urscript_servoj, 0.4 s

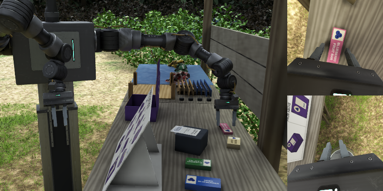R joints 113 -15 -118 130 -70 -19 52, 395 -16 148, 43 0 -90, 1 -100 0, 26. L joints 92 85 -129 59 -45 28 -126, 346 777 32, 24 -9 -97, -35 -94 0, 66. Torso joints 787. Base. Camera 1526 -77 562, -91 32 -27, 33 94 1
servoj([1.9725, -0.2677, -2.0548, 2.2618, -1.2181, -0.3275, 0.9008]) # right
rq_move(195) # right
servoj([1.5980, 1.4787, -2.2435, 1.0227, -0.7822, 0.4884, -2.2033]) # left
rq_move(102) # left
set_torso([0.787])
set_base([0.000, 0.000, 0.0000])

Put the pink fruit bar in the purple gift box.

servoj([1.9726, -0.2675, -2.0545, 2.2610, -1.2179, -0.3267, 0.8999]) # right
servoj([1.4784, 1.4627, -2.1690, 1.0100, -0.7297, 0.4968, -2.1758]) # left
